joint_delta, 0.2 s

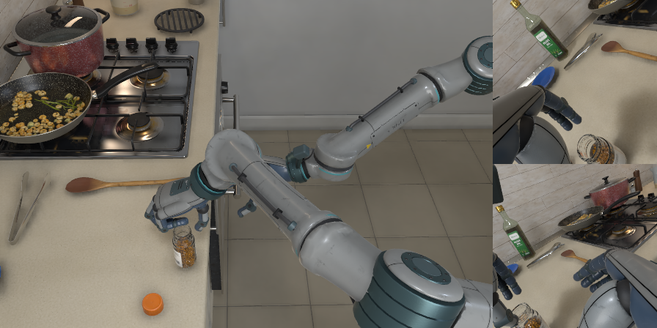R joints 107 5 60 80 23 34 -23, 657 202 119, 24 83 -51, 96 -28 0, 80, tips 15 0 122, 21 95 121, 4 95 122, -12 95 120, -28 95 102. L joints 123 42 49 78 63 71 -133, 686 313 121, 1 0 -100, -86 -50 -1, 52, tips 15 -13 122, 24 -79 123, 6 -80 123, -9 -32 78, -18 -32 70. Torso joints 800. Camera 255 702 810, 42 -59 -69, -81 -59 1

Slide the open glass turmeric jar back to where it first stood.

R500500500501499500500501t500500500i500501500r500500500l500500500 L482499498500492481520494t500498500i500505500m500505500r500500500l500500501
